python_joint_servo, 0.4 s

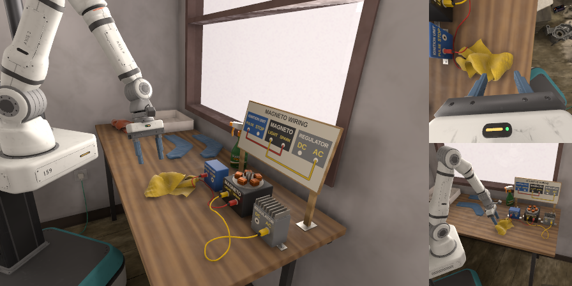R joints -22 20 134 -49 22 102, 465 92 111, 28 -20 -94, -58 -81 0, 60. Torso joints 390. Base. Camera 863 -562 449, -25 90 -35, 96 28 5
arm.servo_j([-0.378, 0.347, 2.336, -0.852, 0.392, 1.783])
arm.gripper.move(0.060)
torso.move(0.390)
base.move(0.000, 0.000, 0.000)

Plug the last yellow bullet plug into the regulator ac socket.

arm.servo_j([-0.374, 0.407, 2.341, -0.985, 0.350, 1.921])
arm.gripper.move(0.074)
